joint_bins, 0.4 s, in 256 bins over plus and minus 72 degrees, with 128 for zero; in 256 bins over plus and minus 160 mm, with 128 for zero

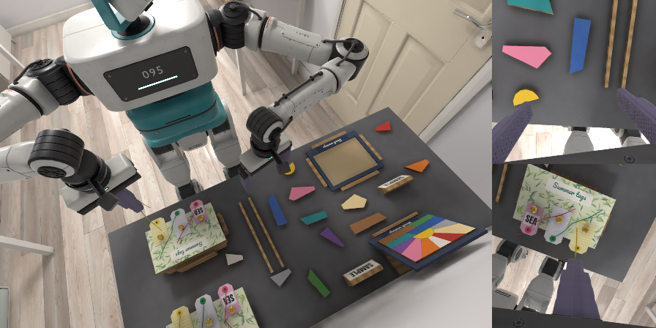R joints 104 43 -86 116 -74 98 -122, 382 -156 1034, 0 0 -100, 29 -96 0, 0. L joints 78 50 -80 122 84 -95 86, 378 190 908, 0 0 -100, 26 -96 0, 128. Torso joints 361. Base. Camera 680 73 1598, -47 10 -88, 36 93 -9

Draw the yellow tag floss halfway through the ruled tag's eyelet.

128 128 128 126 128 128 127 0 128 128 128 128 128 128 128 254 128 128 128 128
